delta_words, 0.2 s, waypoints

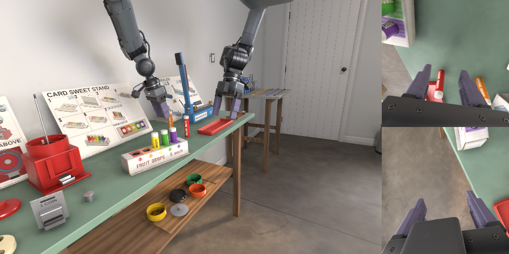R 116 182 747, -27 94 -21, -62 0 79, 78. L -132 190 839, 22 96 16, -62 1 79, 52. Base. Camera 1176, -2 29 96, 100 6 0

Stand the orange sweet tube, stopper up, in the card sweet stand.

R right 0 L right 2 down 1 away 49 tipaway 0
